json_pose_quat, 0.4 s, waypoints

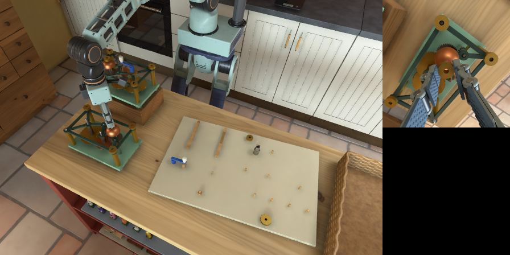R 693 -69 1004, 0 -1 -100, 65 76 -1, 26. Base. Camera 1120 446 1703, -58 -26 -77, -43 90 1
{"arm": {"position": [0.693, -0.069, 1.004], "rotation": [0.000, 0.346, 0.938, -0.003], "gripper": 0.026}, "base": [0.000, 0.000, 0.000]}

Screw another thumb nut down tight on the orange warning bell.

{"arm": {"position": [0.693, -0.067, 0.990], "rotation": [0.002, 0.345, 0.938, -0.006], "gripper": 0.000}}
